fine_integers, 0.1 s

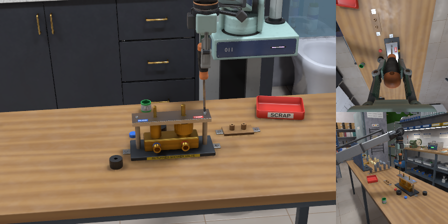R 832 -267 275, 0 0 -100, 100 -7 0, 30. Base. Camera 2130 -461 798, -89 6 -46, 8 100 -2
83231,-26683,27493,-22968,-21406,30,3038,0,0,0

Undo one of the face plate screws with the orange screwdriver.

83108,-26757,27497,-28397,-13381,19,2125,0,11,0
